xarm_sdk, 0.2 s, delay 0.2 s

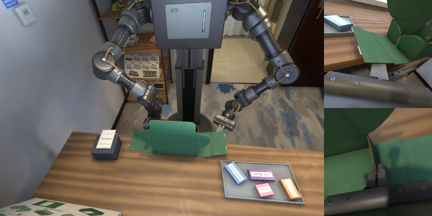R 539 -144 21, 42 1 -91, 1 -100 0, 2. L 480 174 10, 82 -46 -35, -49 -87 0, 0. Base. Camera 1038 55 817, -67 -18 -72, -16 98 -10
right.set_servo_cartesian([539.4, -143.8, 21.0, -179.8, -24.6, 0.6])
right.set_gripper_position(19)
left.set_servo_cartesian([480.2, 173.8, 9.7, -179.9, -69.6, -29.3])
left.set_gripper_position(0)
base.move(0.0, 0.0, 0.0)

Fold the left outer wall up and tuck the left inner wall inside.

right.set_servo_cartesian([539.4, -144.0, 15.1, -180.1, -24.8, 0.9])
right.set_gripper_position(4)
left.set_servo_cartesian([484.0, 157.6, 68.6, -180.5, -61.5, -28.6])
base.move(0.1, 0.0, 0.0)
